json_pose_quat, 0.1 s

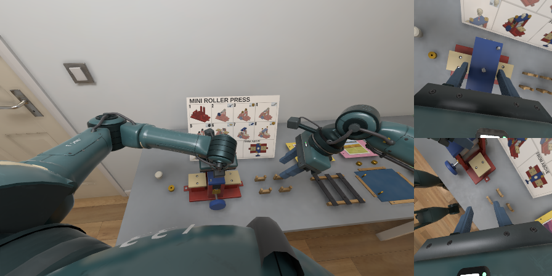R 439 -111 213, 1 35 -94, 100 1 1, 46. L 415 102 139, 35 16 -92, 42 -91 0, 66. Base. Camera 107 27 599, 68 23 -70, 32 -95 0
{"right": {"position": [0.439, -0.111, 0.213], "rotation": [0.122, -0.693, -0.698, -0.130], "gripper": 0.046}, "left": {"position": [0.415, 0.102, 0.139], "rotation": [0.042, -0.958, -0.208, -0.193], "gripper": 0.066}, "base": [0.000, 0.000, 0.000]}

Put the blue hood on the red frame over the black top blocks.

{"left": {"position": [0.415, 0.102, 0.138], "rotation": [0.041, -0.958, -0.209, -0.195], "gripper": 0.072}}
